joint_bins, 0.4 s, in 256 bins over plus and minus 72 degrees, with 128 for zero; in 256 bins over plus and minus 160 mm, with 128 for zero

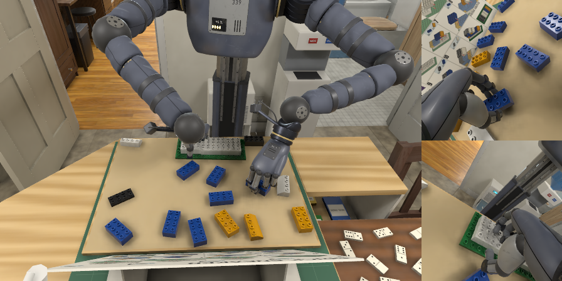R joints 85 8 -118 71 -50 92 46, 414 -54 44, -13 -2 -99, -98 -15 14, 19, tips 16 23 107, 17 70 108, 6 44 66, -10 41 58, -22 41 53. L joints 58 53 -83 112 40 -50 44, 507 164 35, 0 0 -100, -89 45 0, 28, tips 15 -24 125, 24 -66 125, 6 -67 125, -10 -40 66, -22 -39 59. Torso joints 786. Base. Camera 1032 123 618, -75 -14 -65, -20 98 2

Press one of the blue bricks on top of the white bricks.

121 121 127 114 125 131 119 51 129 128 127 128 128 128 128 127 132 127 129 131 128 127 129 128 127 128 127 128 128 128 28 131 109 118 126 138 124 127 138 123 128 128 125 129 128 125 128 128 128 128
